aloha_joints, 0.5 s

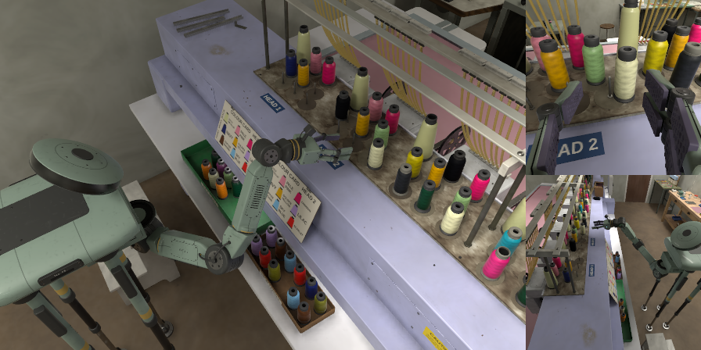R joints 64 100 -39 82 -122 75 23, 846 -288 577, 94 -20 -27, -21 -98 0, 66. Torso joints 609. Base. Camera 188 -1024 1561, 31 59 -75, 85 -53 -7
[1.114, 1.750, -0.682, 1.426, -2.123, 1.302, 0.408, 0.55, 0.609, 0.000, 0.000, 0.000]

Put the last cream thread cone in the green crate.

[1.045, 1.802, -0.756, 1.286, -2.233, 1.256, 0.453, 0.55, 0.609, 0.000, 0.000, 0.000]
